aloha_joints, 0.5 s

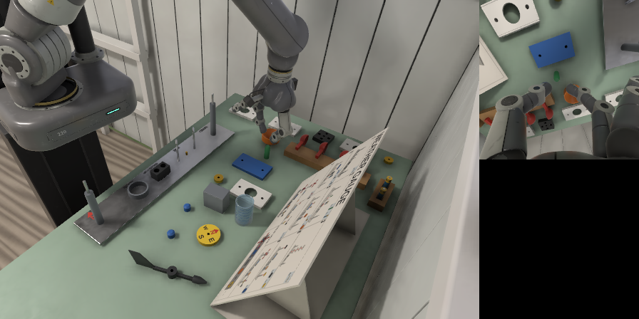R joints -34 36 19 103 -25 52 -124, 401 416 99, -6 1 -100, -98 19 6, 26, tips 0 -26 175, 30 124 158, 0 24 178, -30 125 156. Torso joints 759. Base. Camera 835 -188 665, -49 55 -68, 72 69 4
[-0.595, 0.630, 0.334, 1.802, -0.442, 0.904, -2.169, 0.17, 0.000, -0.026, 0.175, 0.030, 0.124, 0.158, 0.000, 0.024, 0.178, -0.030, 0.125, 0.156, 0.759, 0.000, 0.000, 0.000]

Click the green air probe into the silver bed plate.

[-0.598, 0.672, 0.331, 1.800, -0.448, 0.856, -2.163, 0.17, 0.000, -0.026, 0.176, 0.030, 0.126, 0.157, 0.000, 0.024, 0.178, -0.030, 0.125, 0.157, 0.759, 0.000, 0.000, 0.000]
